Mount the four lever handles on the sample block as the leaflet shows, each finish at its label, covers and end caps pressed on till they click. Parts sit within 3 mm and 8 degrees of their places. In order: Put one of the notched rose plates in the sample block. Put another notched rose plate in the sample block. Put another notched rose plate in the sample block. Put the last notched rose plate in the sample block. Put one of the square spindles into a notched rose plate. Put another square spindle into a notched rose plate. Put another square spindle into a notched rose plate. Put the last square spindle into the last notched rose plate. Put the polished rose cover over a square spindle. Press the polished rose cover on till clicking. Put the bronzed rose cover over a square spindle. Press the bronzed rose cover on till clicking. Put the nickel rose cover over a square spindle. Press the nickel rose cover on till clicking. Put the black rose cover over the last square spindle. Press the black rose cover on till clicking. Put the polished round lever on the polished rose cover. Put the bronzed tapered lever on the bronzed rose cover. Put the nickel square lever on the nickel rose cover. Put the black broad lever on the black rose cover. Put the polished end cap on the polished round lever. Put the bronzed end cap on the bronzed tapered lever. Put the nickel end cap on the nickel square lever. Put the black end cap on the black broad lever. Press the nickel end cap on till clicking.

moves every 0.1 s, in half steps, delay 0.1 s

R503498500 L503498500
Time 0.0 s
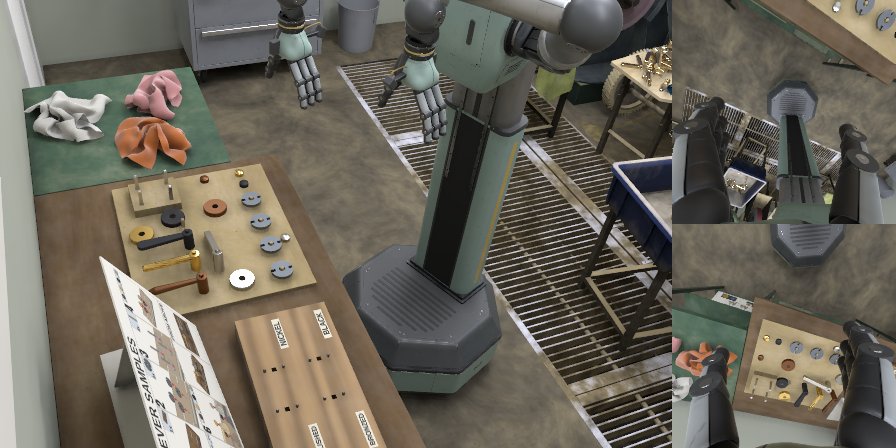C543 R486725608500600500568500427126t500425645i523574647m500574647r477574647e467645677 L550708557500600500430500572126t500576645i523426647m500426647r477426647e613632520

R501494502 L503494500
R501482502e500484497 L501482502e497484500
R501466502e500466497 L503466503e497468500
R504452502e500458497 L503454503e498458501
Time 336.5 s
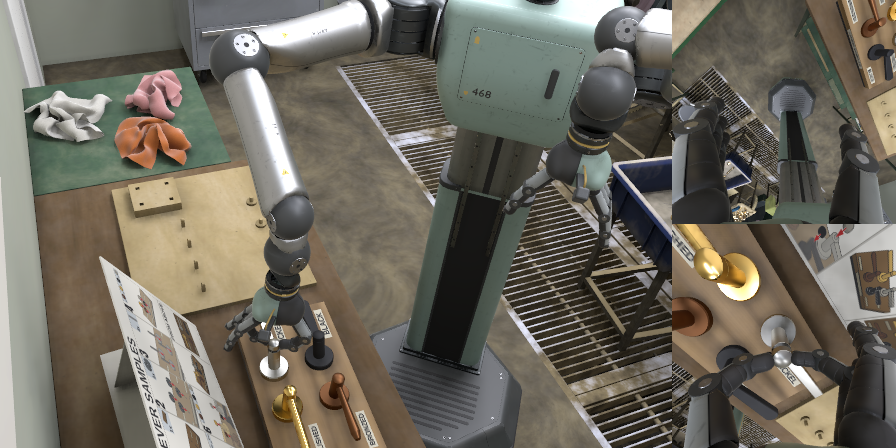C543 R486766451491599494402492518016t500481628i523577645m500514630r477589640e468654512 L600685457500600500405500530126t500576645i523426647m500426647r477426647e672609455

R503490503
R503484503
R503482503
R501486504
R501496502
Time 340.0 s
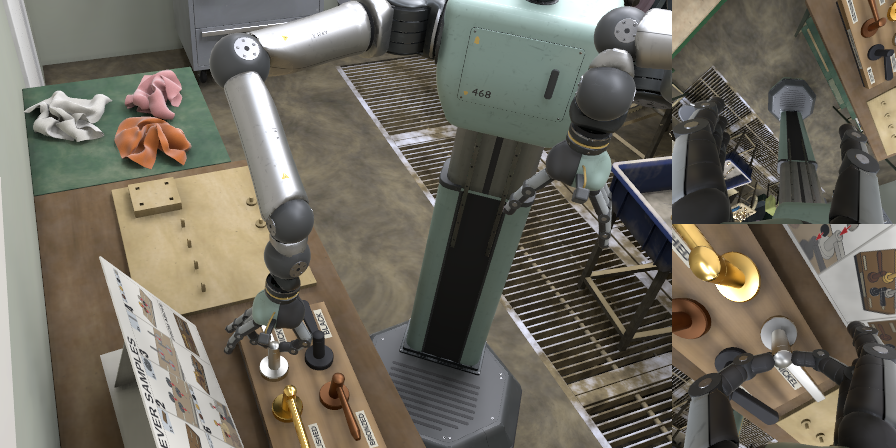C543 R486768450491599494402492518016t500481628i523577645m500515630r477589640e468655511 L599685457500600500405500530126t500576645i523426647m500426647r477426647e672609455

R501496502
hold
hold
R501488502
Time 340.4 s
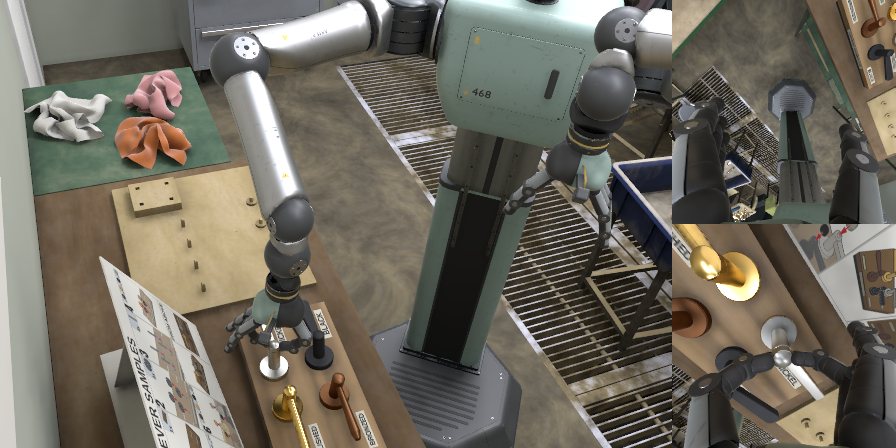C543 R486767450491599494402492518016t500481628i523577645m500515630r477589640e468655511 L600685457500600500405500530126t500576645i523426647m500426647r477426647e672609455

R501478504
R501476504
R501482504
R501494502
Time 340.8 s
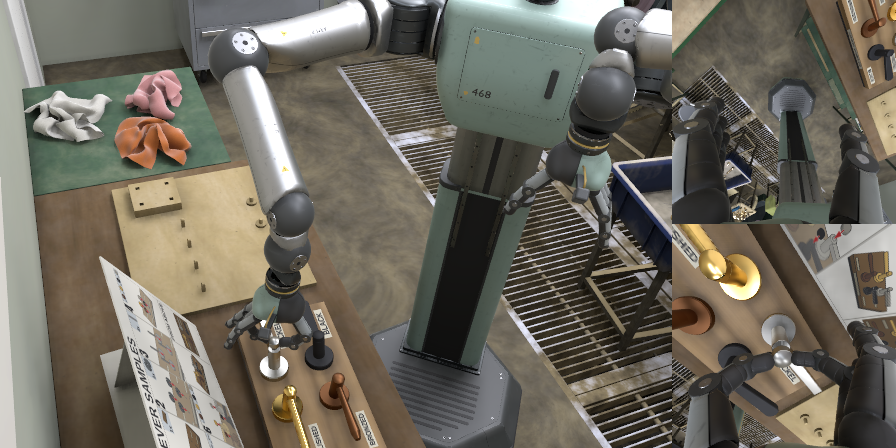C543 R486764451491599494402492518016t500481628i523577645m500515630r477589640e468653512 L599685457500600501405500530126t500576645i523426647m500426647r477426647e672609455

R501508502
R501514502
R502514499
R502512499
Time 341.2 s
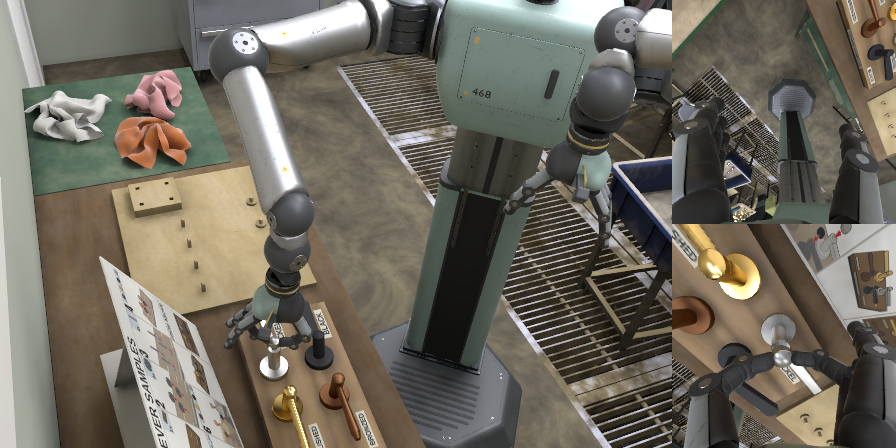C543 R486765451491599494402492518016t500481628i523577645m500515630r477589640e468654512 L599685457500600500405500530126t500576645i523426647m500426647r477426647e672609455

R501510502
R503506503
hold
hold
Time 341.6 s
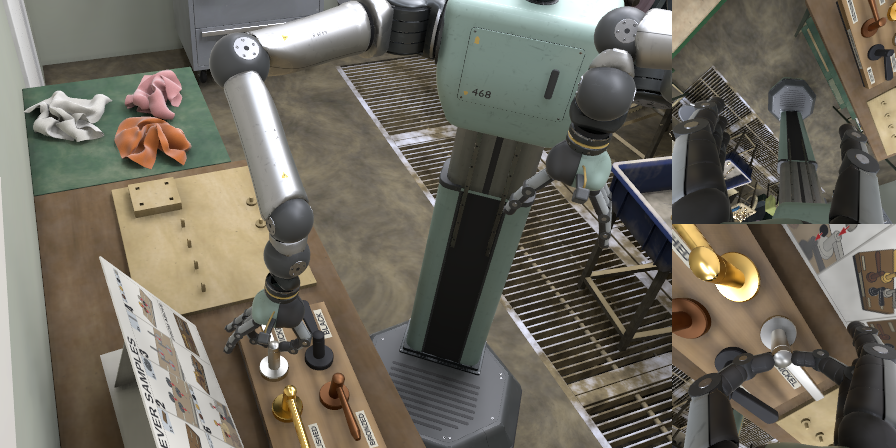C543 R486767450491599494402492518016t500481628i523577645m500515630r477589640e468655511 L600685457500600500405500530126t500576645i523426647m500426647r477426647e672609455

R503504500
hold
hold
hold
